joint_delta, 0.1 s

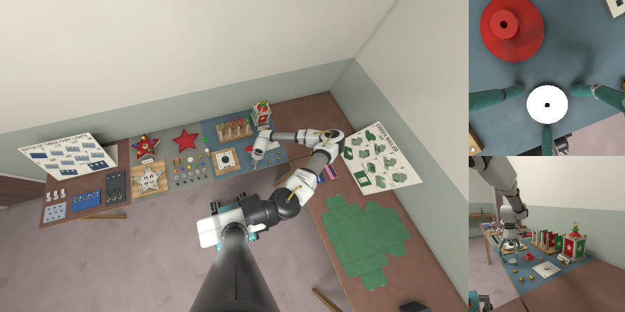R joints 84 64 -119 112 -108 60 20, 365 -277 12, 0 0 -100, -83 -56 0, 72, tips 0 -42 199, 36 22 199, -36 21 199. Torso joints 423. Base. Camera 37 -25 1142, 35 -10 -93, -28 -96 0

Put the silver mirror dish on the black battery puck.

R500502500502498499501501t500500500i500500500m499499500 B500500500
